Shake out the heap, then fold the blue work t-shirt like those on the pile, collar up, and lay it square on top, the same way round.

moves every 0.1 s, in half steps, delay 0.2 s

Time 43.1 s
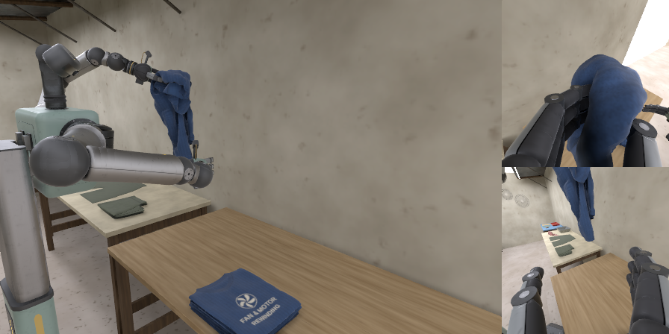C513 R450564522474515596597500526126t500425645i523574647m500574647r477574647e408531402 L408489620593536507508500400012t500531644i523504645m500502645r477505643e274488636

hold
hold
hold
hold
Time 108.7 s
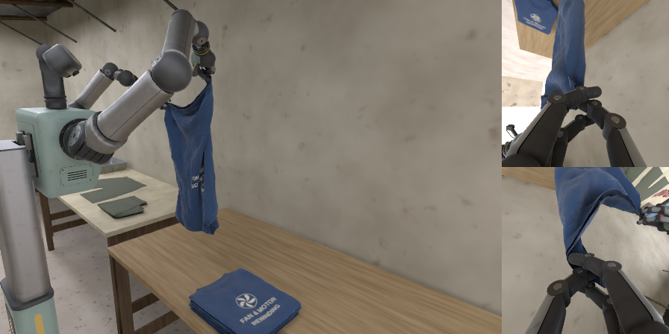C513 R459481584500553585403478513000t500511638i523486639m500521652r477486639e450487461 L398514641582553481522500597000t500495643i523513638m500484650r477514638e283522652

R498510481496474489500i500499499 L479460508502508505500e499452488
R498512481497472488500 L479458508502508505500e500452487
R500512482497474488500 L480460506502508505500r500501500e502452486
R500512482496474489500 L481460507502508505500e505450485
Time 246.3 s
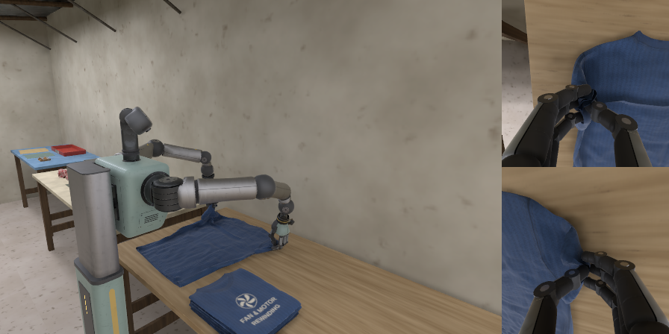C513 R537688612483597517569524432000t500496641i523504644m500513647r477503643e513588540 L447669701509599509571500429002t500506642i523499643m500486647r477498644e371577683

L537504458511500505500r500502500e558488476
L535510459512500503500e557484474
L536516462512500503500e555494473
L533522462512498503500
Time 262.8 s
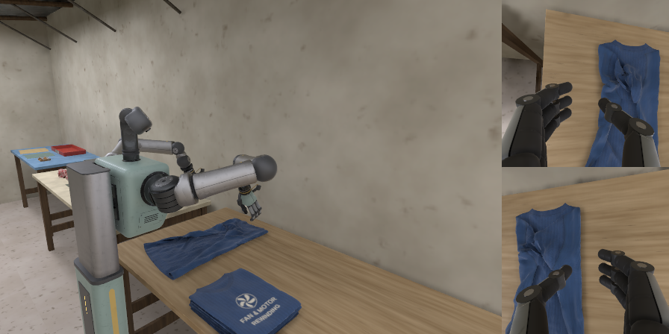C513 R505649620517592536572514432040t500470645i523528647m500528647r477529646e513567526 L430649695536592517568486428040t500529645i523472647m500472647r477471646e331573685

hold
B499500500
B493501500
B481502500
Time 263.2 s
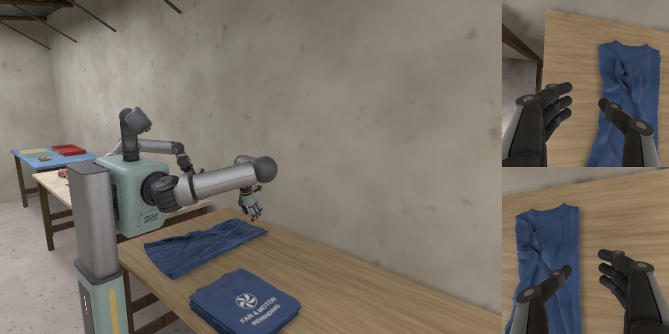C513 R505649620516592536572514432040t500470645i523528647m500528647r477529646e513567525 L429649695536592517568486428040t500529645i523472647m500472647r477471646e331573685

B467504500
B455505500
B446506499
B440506499
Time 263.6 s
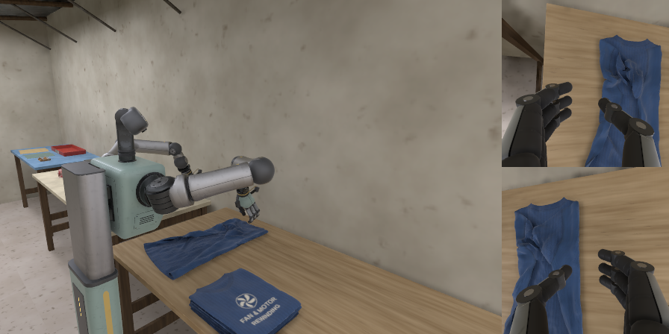C513 R497649614516592536572514432040t500470645i523528647m500528647r477529646e503567517 L422649689536592517568486428040t500529645i523472647m500472647r477471646e321573677

B439507499
B439507500
B444506500
B452505500
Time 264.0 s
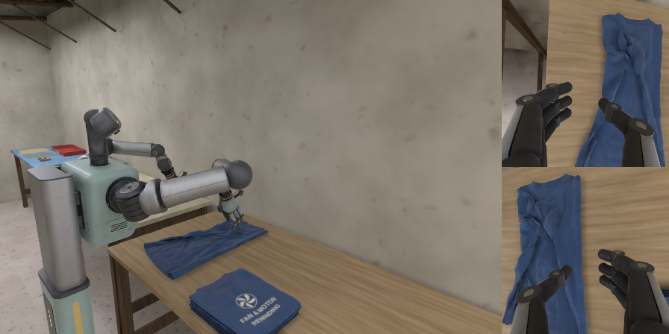C513 R477649597517592536572514432040t500470645i523528647m500528647r477529646e482567501 L402649672536592517568486428040t500529645i523472647m500472647r477471646e301573661

B462504499
B475503499
B488501500
hold
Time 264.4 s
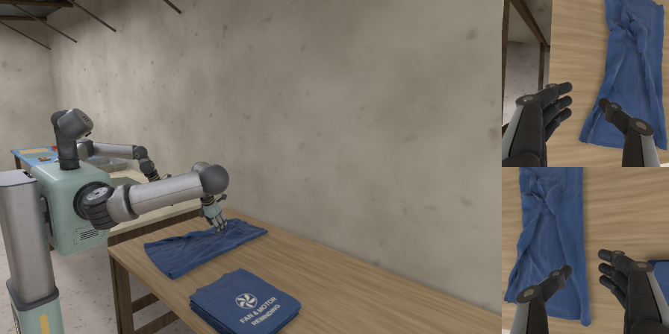C513 R461649584517592536572514432040t500470645i523528647m500528647r477529646e469567490 L386649659537591517568486428040t500529645i523472647m500472647r477471646e288573650

hold
hold
hold
hold
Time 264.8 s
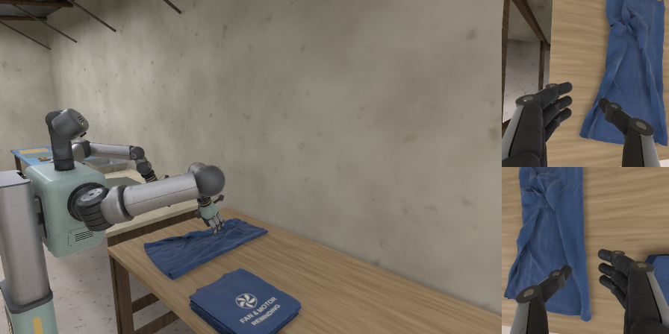C513 R461649584517592536572514432040t500470645i523528647m500528647r477529646e468567490 L386649659536592517568486428040t500529645i523472647m500472647r477471646e287573650

hold
hold
hold
hold
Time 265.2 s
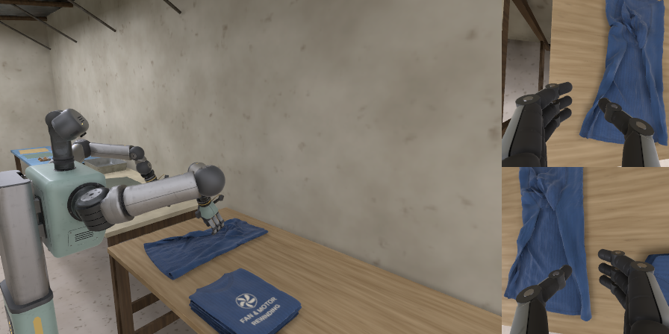C513 R461649584517592536572514432040t500470645i523528647m500528647r477529646e468567489 L386649659537592517568486428040t500529645i523472647m500472647r477471646e287573650

R487508490497500501500 L493508490499500502500
R475518482496500505500 L489518481496500505500
R464530474492500507500 L482530472494500508500
R454536467489498508500 L478538463490500511500
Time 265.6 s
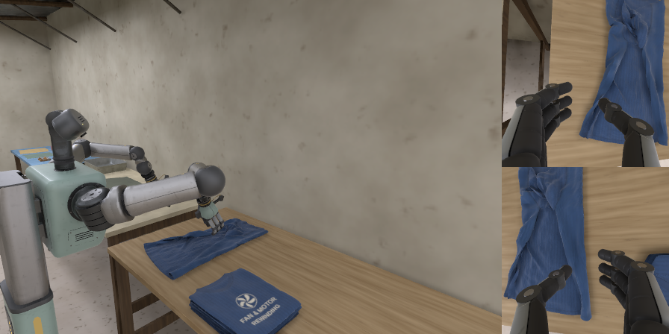C513 R459650583516592535572514432040t500470645i523528647m500528647r477529646e468567489 L385650658536592516568486428040t500529645i523472647m500472647r477471646e287573650

R449538463488498507500 L475540459490502511500
R447540462488500507500 L474538461490502511500
R446540464489500510500 L476540462490500513500
R448540465489500510500 L477540460490500513500
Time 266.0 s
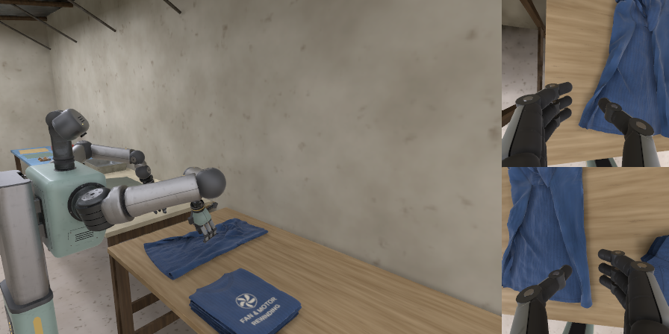C513 R449658576510595528572513431040t500470645i523528647m500528647r477529646e469570492 L380658650529595510569487428040t500529645i523472647m500472647r477471646e289575650

R451540464489498510500e500512513 L477538460490500511500
R447540462489498510500e499512515 L474540461490500511500
R446540464489500510500 L476540462490502511500
R446540464487500509500 L477540460490502511500
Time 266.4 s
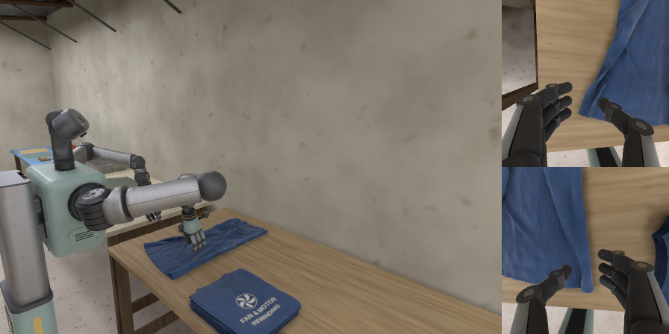C513 R438666569503598520571512431040t500470645i523528647m500528647r477529646e469573494 L375666642520598503570488429040t500529645i523472647m500472647r477471646e291578651

R449540463487498509500 L477540460490500511500
R451538464489498508500 L476538462490500511500
R460530472492500507500 L481530469493502510500
R472522480493500506500 L486522478495500506500e515500501
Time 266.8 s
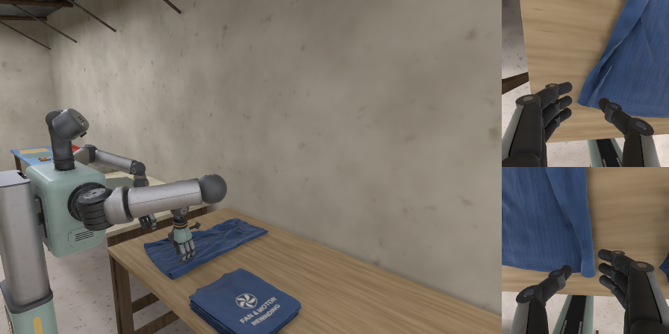C513 R426675561496599511571511430040t500470645i523528647m500528647r477529646e469578499 L370675634512599496570489430040t500529645i523472647m500472647r477471646e294581651

R484514488 L493512488e507500499
L497504496499500502500e504500500
hold
hold
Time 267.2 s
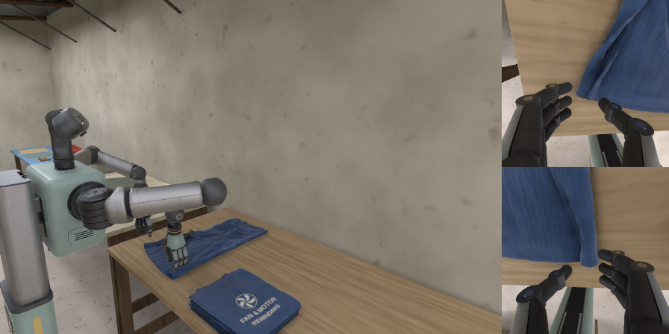C513 R421679557493599507571510430040t500470645i523528647m500528647r477529646e469580500 L367679630508599493571489430040t500529645i523472647m500472647r477471646e296582652

L499502497
hold
L499502497
R499502502 L500502496
hold
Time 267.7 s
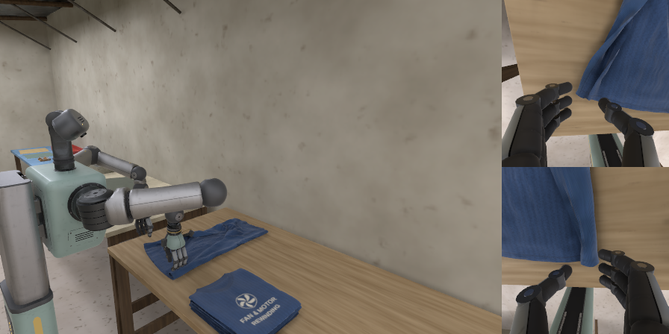C513 R421679558493599507571510430040t500470645i523528647m500528647r477529646e469580500 L367679630507599493571490430040t500529645i523472647m500472647r477471646e296581652

hold
hold
R505490503505500498500t500496500i500504500m500504500r500503500 L500504500502502501500t500498500i500501500m500501500
R514478509510500493500t500495500i500505500m500505500r500504500 L500510500502504501500t500499500r500502500
R524464516516502490500 L502514501504506502500
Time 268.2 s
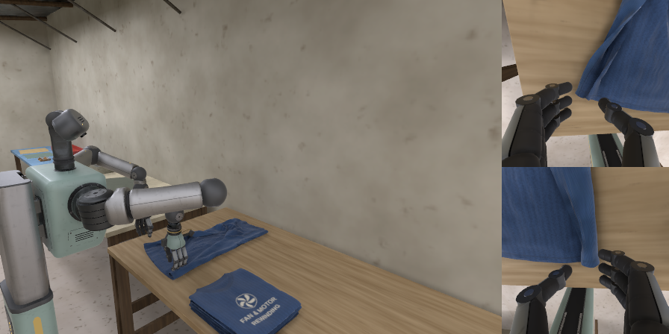C513 R421679558493599507571510430040t500470645i523528647m500528647r477529646e469580500 L368679630507599493571490430040t500529645i523472647m500472647r477471646e297582652

R528454520519502487500e502468472 L501516503505508504500i500501500r500501500
R532448522523502484500e501466470 L500518504506510505500
R532450522523500484500e501474470 L501518503507510503500
R531452523522500486500e502480468 L501518503505508503500
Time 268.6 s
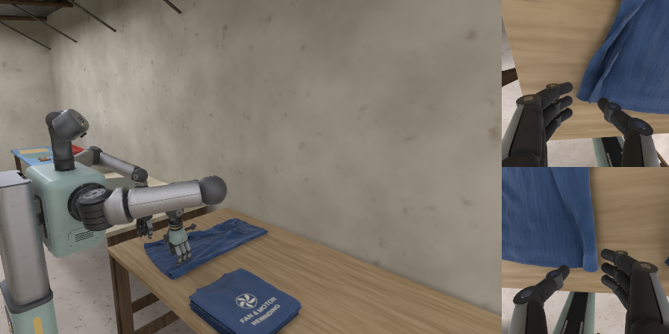C513 R427670562501598520571513431049t500466645i523532647m500533647r477532646e469574494 L368682630504600495567494426038t500529645i523473647m500472647r477473646e301582652

R529454523521502488500 L503518504505508504500
R523462517518502491500 L501514503505508504500
R516472512513500491500 L500510500504506502500
R508486506
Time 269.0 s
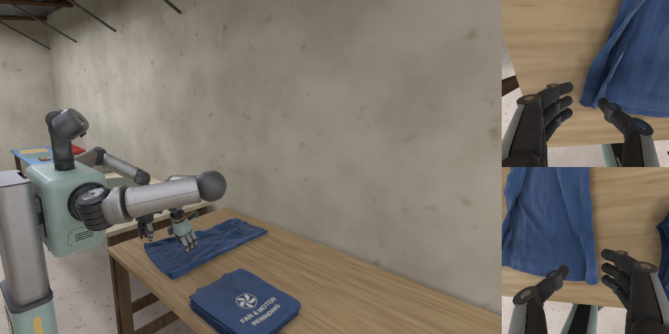C513 R434659567511593535572517432049t500466645i523533647m500533647r477532646e469570488 L368685632501600499562499422038t500529645i523473647m500473647r477473646e305583652

L498504499
L500502500
hold
hold
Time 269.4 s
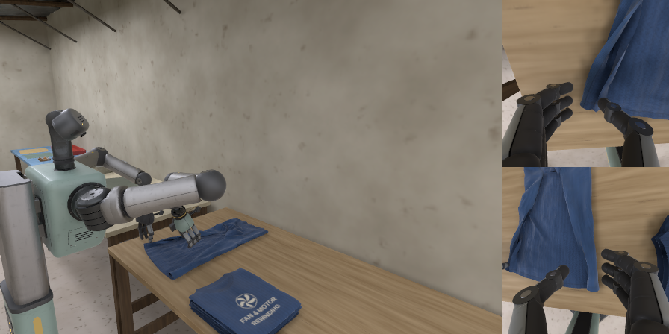C513 R436656569514591539573517433049t500466645i523533647m500533647r477532646e469570487 L368686632501600500560499420038t500529645i523473647m500473647r477473646e305583652

hold
L498500499
L498498499
hold
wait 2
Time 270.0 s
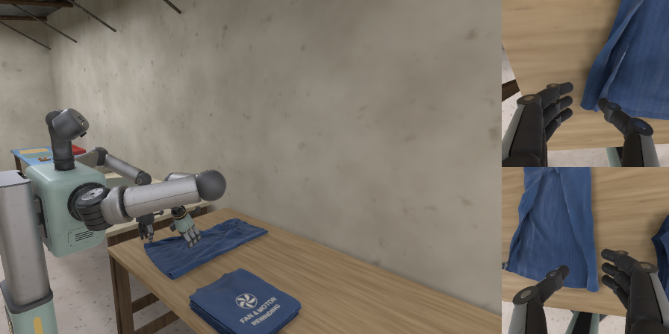C513 R436656569514591538572517433049t500466645i523533647m500533647r477532646e469570487 L369686632501600500560499420038t500529645i523473647m500473647r477473646e305583652

L500504500
L498508499
L498512499
L498514499502500501500
L499514497
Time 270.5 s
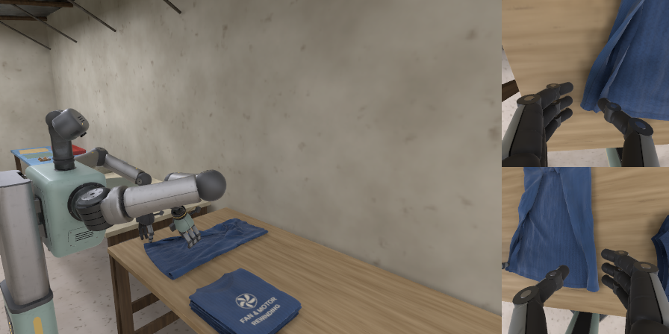C513 R436656569514591538572517433049t500466645i523533647m500533647r477532646e469570487 L369687632501600500560499420038t500529645i523473647m500473647r477473646e306584652

L499512497
L498512499
L498512499
L498512499
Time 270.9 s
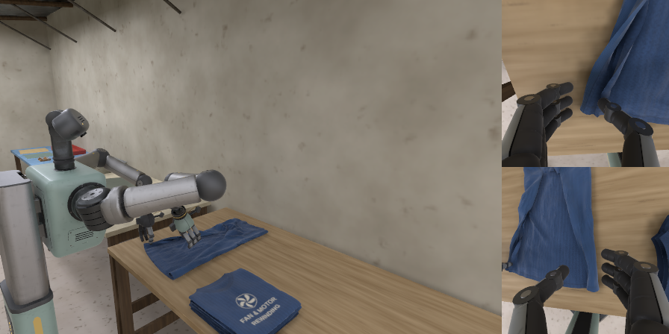C513 R436656569514591538572517433049t500466645i523533647m500533647r477532646e469570487 L368690632500600500560500420038t500529645i523473647m500473647r477473646e307585652

L500512500500500500500
L501512498
hold
hold
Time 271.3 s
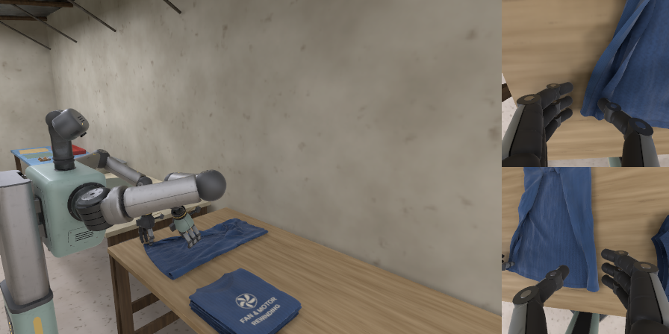C513 R436656569514591538572517433049t500466645i523533647m500533647r477532646e469570487 L369692632500600500560500420038t500528645i523473647m500473647r477473646e307587652

Lt500501500
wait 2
L498504499
hold
L498504499t500502500
L498506499
hold
Lt500501501i500501500m500501500r500501500
Lr500500501
Lt500496499i500503499m500503499r500502499
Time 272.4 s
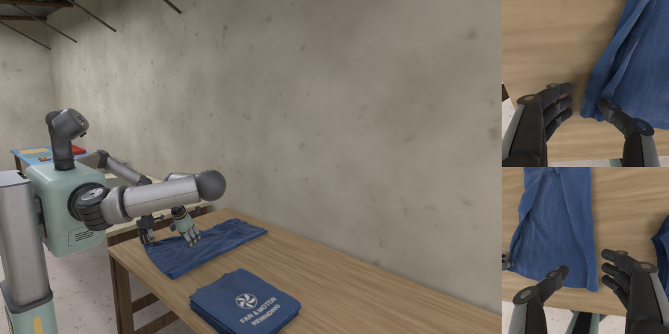C513 R436656569514591538572517433049t500466645i523533647m500533647r477532646e469570487 L369693632500600500560500420037t500528644i523473647m500473647r477473647e307587652

Lt500489498i500506499m500506499r500506499
Lt500484495i500508498m500509498r500509498
Lt500486496i500507498
Lt500504502i500498501m500498501r500498501
L498504499i500497502m500497502r500498502
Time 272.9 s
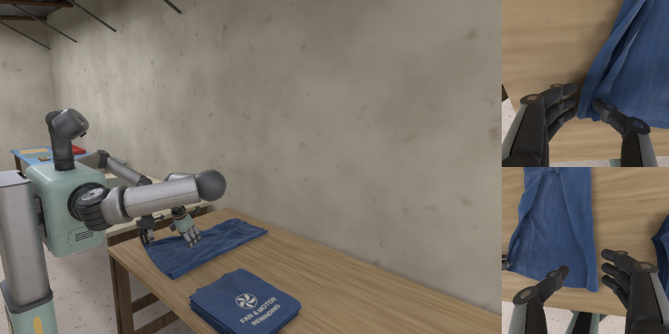C513 R436656569514591538572517433049t500466645i523533647m500533647r477532646e469570487 L369693632500600500560500420017t500516641i523481645m500481645r477480645e307587652

Lt500508504m500498502
L498506499m500498501r500498501
Lt500498500i500502500m500502500r500501500
Lt500491498i500506499m500505499r500505499
Lt500488496i500508498m500507498r500507498
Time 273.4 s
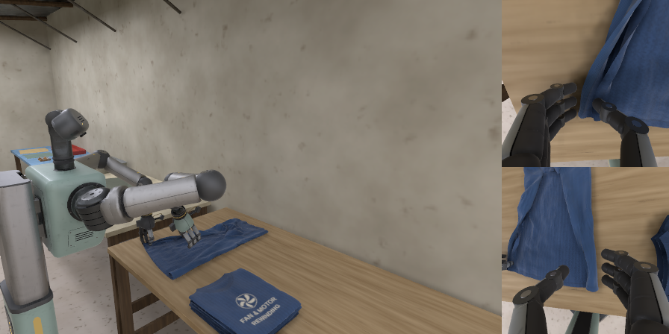C513 R436656569514591538572517433049t500466645i523533647m500533647r477532646e469570487 L369693632500600500560500420023t500520644i523478646m500479646r477480646e307587652

L498506499m500506498
Lt500490496i500506498m500506498r500506498
Lt500493498i500505499m500505499r500505499
L499504497
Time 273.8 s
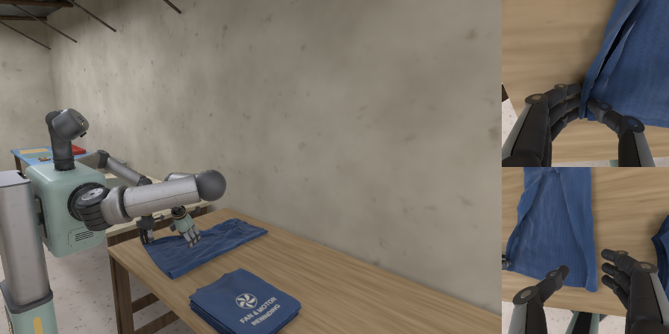C513 R436656569514591538572517433049t500466645i523533647m500533647r477532646e469570487 L369693632500600500560500420007t500510641i523485645m500485645r477486645e307587652

Lt500496500i500503500m500504500r500503500
L498504499t500496499i500503500r500503500
L498506499t500497500
Lt500496499m500505499
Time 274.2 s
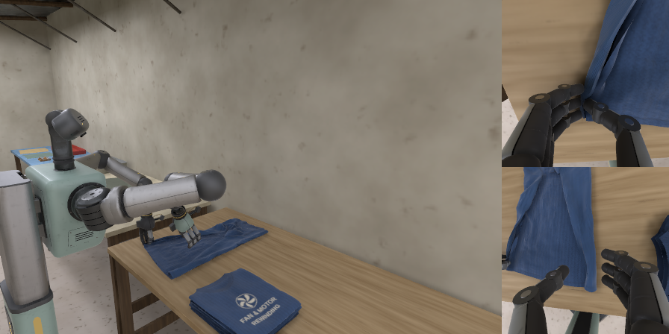C513 R436656569514591538572517433049t500466645i523533647m500533647r477532646e469570487 L368693632500600501560500420001t500506641i523491644m500488645r477491644e307587652

Lt500495498i500502499m500506499r500502499
Lt500494498i500503500r500503500
hold
Li500502500m500507499
L498506499t500493497i500502499
Lm500508498r500502499
Lm500508498
L499506497
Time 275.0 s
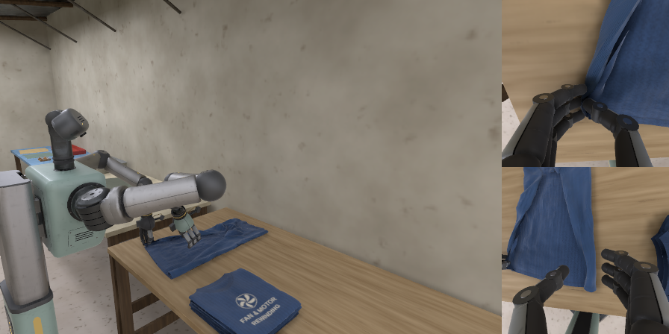C513 R436656569514591538572517433049t500466645i523533647m500533647r477532646e469570487 L369693632500600501560501420000t500505641i523494644m500488645r477495644e307587652

hold
Lr500501500
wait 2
L495498496498500499500
L492490489496498498500i500502500
L490480484495498496500t500493497
L488474479494496493500r500501500
L488472474493496492500t500493497m500509498
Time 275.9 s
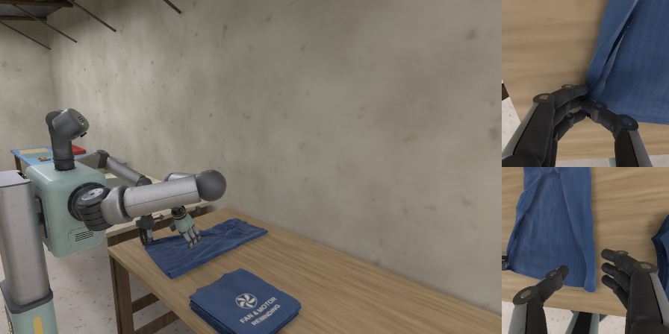C513 R436656569514591538572517433049t500466645i523533647m500533647r477532646e469570487 L368692630501600499561499421000t500505641i523495644m500488646r477495644e305586652

L491472472492496494500t500492497i500501500r500501500
L495476469496496498500m500510497r500502500
L498480466501494503500i500502500
L502484463504494506500t500491496
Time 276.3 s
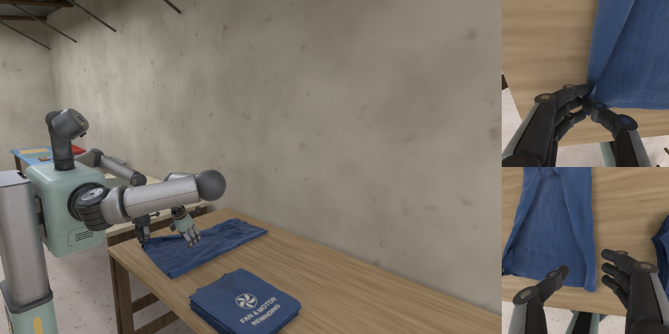C513 R436656569514591538572517433049t500466645i523533647m500533647r477532646e469570487 L366685625506600494563492423000t500505642i523495644m500488647r477496644e299584652

L504486462504496506500m500511496r500502499
L509488462504496506500i500502499
L511490463505496504500t500491495m500512496
L512494461505496504500r500501500
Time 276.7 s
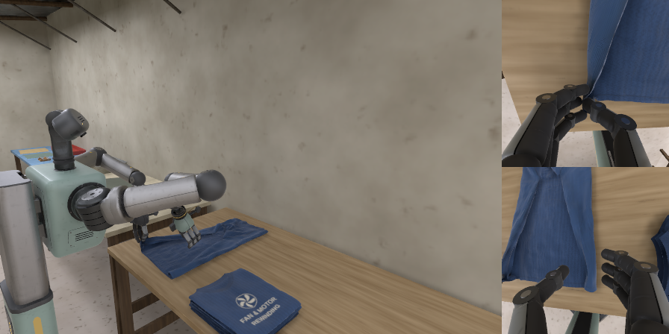C513 R436656569514591538572517433049t500466645i523533647m500533647r477532646e469570487 L367682618502600497566496425000t500504642i523497644m500487647r477497644e307583652

L513500462506496507500e567482489
L515506463507496508500e581470483
L514510465507496508500e575478482
L516514466506498507500e569498479
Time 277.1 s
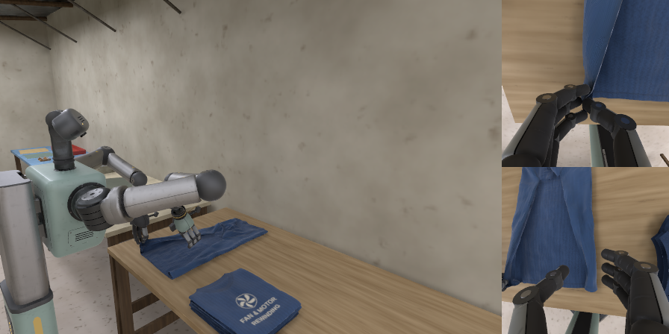C513 R436656569514591538572517433049t500466645i523533647m500533647r477532646e469570487 L370681610498600501569502427000t500504642i523497644m500487647r477498643e321579649

L515518467506498507500e572498474
L514522469506498507500e571490471
L515522472506498505500e565496471
L512520479505498504500
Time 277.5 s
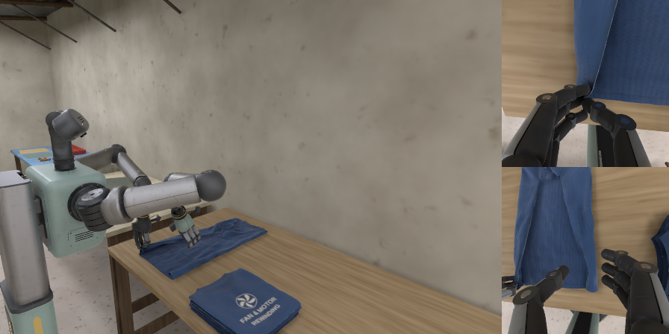C513 R436656569514591538572517433049t500466645i523533647m500533647r477532646e469570487 L374683603493600506570509429000t500504642i523497644m500487647r477498644e337577643

L509516485504498502500
L503510493502500501500
hold
hold
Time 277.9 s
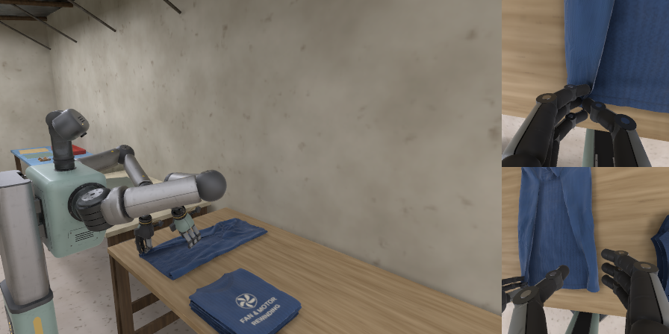C513 R436656569514591538572517433049t500466645i523533647m500533647r477532646e469570487 L376687598490599509570513430000t500504642i523497644m500487647r477498644e344579640

hold
L498500499
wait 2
R496504498500504500500t500503500i500497500m500497500r500497500 L502504492
R495506496499510502500t500502500i500498500m500499500r500499500 L504508486
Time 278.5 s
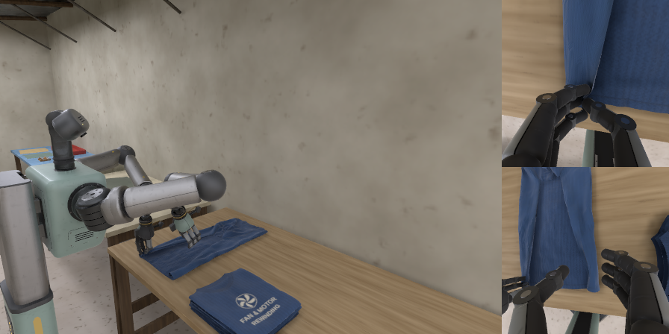C513 R436656569514591538572517433049t500466645i523533647m500533647r477532646e469570487 L376687599490599509570514430000t500504642i523497644m500487647r477498644e344579640

R494508495498514504500t500508499i500496500m500496500r500497500 L505510485
R494510495497518505500t500502500i500498500m500498500 L507512486t500491496i500501500
R494510495497520505500t500505499i500497499m500497500r500497500 L505510489t500499498i500495501m500505497r500494501
R491510496497520505500t500499500i500499500m500499500r500499500 L502508492t500514502i500483503m500493499r500482503
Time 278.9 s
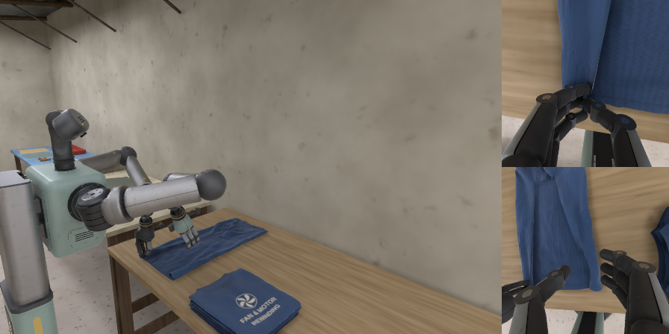C513 R435658568515592536565518426042t500470644i523529647m500530647r477530646e469570490 L378689596490599509570514430000t500504642i523497644m500487647r477498644e347580638

R491510496497518505500 L501504494t500525503i500476503m500485500r500475503
R492512494497520505500i500501500 L503502495t500525503i500479502m500483501r500479502
R492512494497520505500 L504500495t500517501m500489500
R492512494498520504500 L504500495
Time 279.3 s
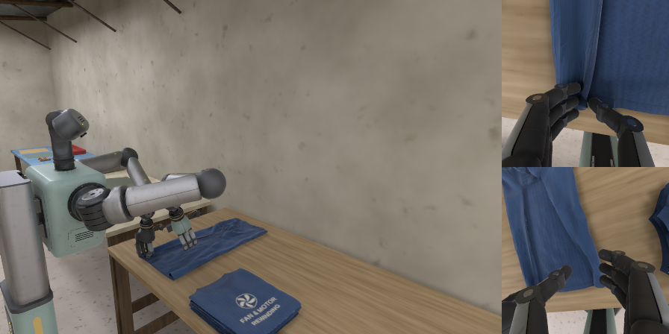C513 R433660567516593532552519417041t500470644i523529647m500529647r477529646e469570494 L379690594490599509570514430029t500522645i523476647m500476647r477477647e349581637

R492510494496520505500 L503498495
R492510494496518505500e494492522 L503496495t500501500
R492510494497520505500e491482520 L504492495
R492512494497520505500e487476523 L503490495
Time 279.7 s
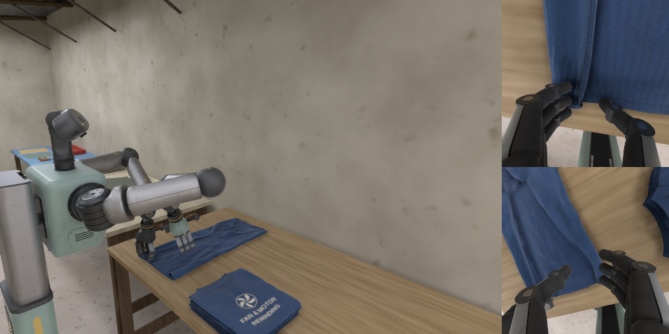C513 R432662566517595527539519410041t500470644i523529646m500529647r477529646e468570498 L380689593490599509570514430042t500531645i523471647m500471646r477472647e350581637

R492512494497518505500e492484518 L499484497
R491510496497518505500 L497476501
R492510494497520505500 L494468504e495460496
R492510494497520505500 L493466506500498500500e494446493
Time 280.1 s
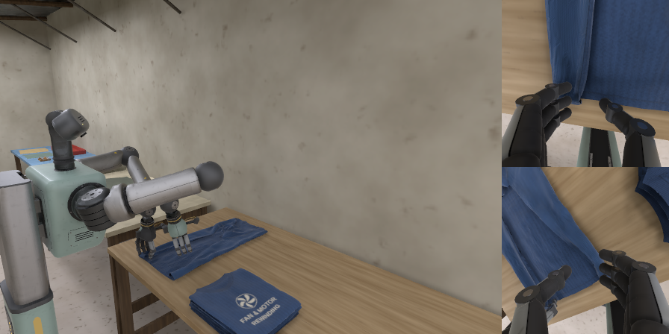C513 R430664565517596523525519405041t500470644i523529646m500529647r477529646e466566502 L380685593490599509570513430042t500531645i523471647m500471646r477471647e349578637

R492510494498520504500 L493474506500492500500e490462498
R491512496498520504500 L496486505499486497500
R493512497497520505500 L497490507498476495500
R494510495497520505500 L495488506498468495500
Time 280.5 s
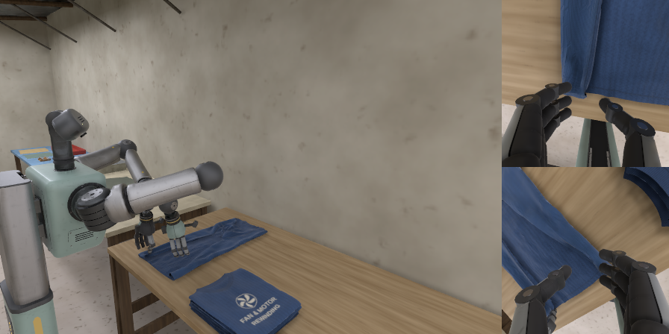C513 R429667564517597520509518402041t500470644i523529646m500529647r477529646e465568505 L379679594491599509574513434042t500531645i523471647m500471646r477471647e347570636

R492510494497518505500 L493488506498466495500
R492510494497518505500 L492490507498466495500
R492512494497520505500 L494492508496466494500
R492512494497520505500 L495492506496466494500
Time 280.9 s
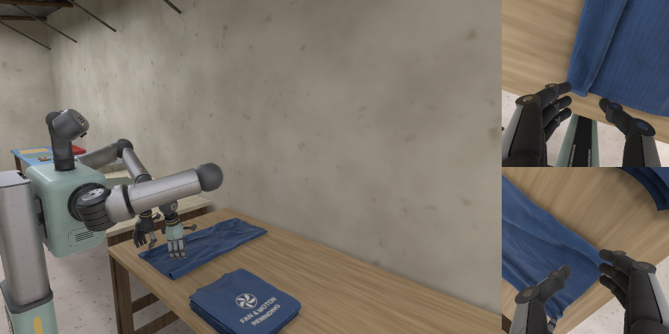C513 R428669563515598515495516401041t500470644i523529646m500529647r477529646e465569507 L378677596493600505588508454042t500531645i523471647m500471646r477471647e341570640

R492512494497520505500 L495494506496466494500
R494510495497520505500e491490514 L495496506498466495500
R494510495497518505500e490478513 L495498506498466495500
R492510494497518505500e493488510 L495498506498466495500
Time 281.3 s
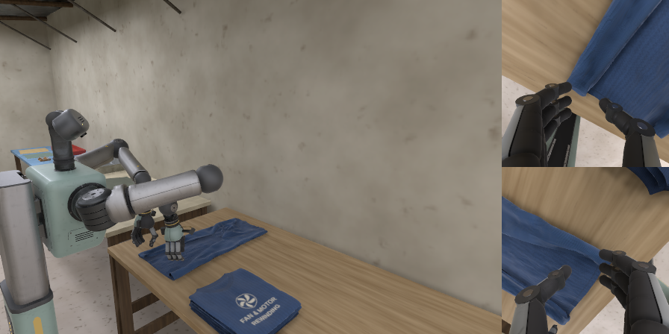C513 R426671562513599511479514403041t500470644i523529646m500529647r477529646e465569509 L377675598497600501597503478042t500531645i523471647m500471646r477471647e334571644

R492512494497520505500 L495500506499464497500
R494512495497520505500 L496502505501464498500
R494512495497520505500 L496502505500466500500
R492510494497520505500 L496502505500466500500e492500503
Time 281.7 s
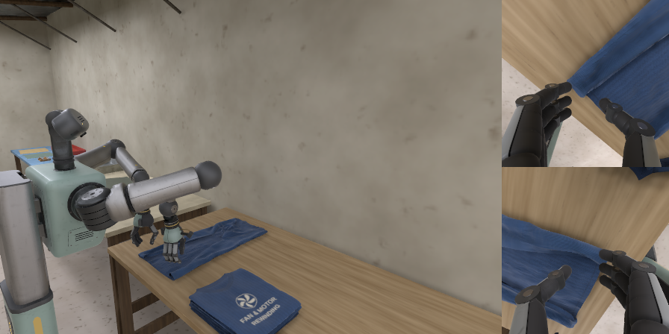C513 R425673561510599508465511407041t500470644i523529646m500529647r477529646e464569511 L377675600500600500600500504042t500531645i523471647m500471646r477471647e330572645

R492510494497520505500 L496504505500464500500
R494510495497518505500 L496506505500464500500
R494512493497518505500 L497506505500466500500
R492512494497520505500 L497508505500466500500
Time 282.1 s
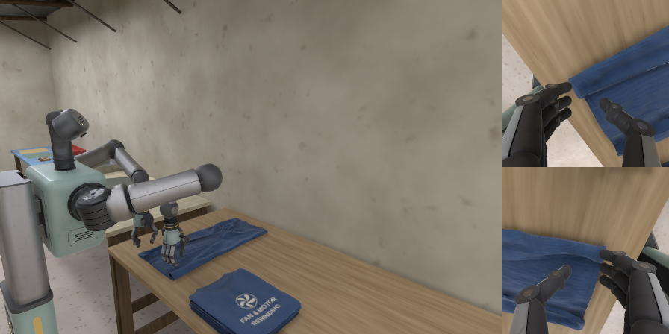C513 R423675560507600505451508413041t500470644i523529646m500529647r477529646e464571511 L376676601500600500595500530042t500531645i523471647m500471646r477471647e328573646

R492512494497520505500 L496508505500466500500
R492510494497520505500 L496508505500466500500
R492510494497520505500 L496510505500466500500
R494510495497518505500 L496512503500466500500
